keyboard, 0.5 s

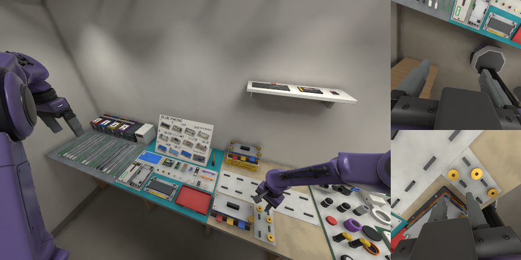R 321 661 284, 0 100 0, 60 0 -80, 37. L -479 297 390, 0 100 0, 98 0 -21, 94. Base. Camera 765, 0 60 80, 100 0 0

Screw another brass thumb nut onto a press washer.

R> d13 f2 w10 q21
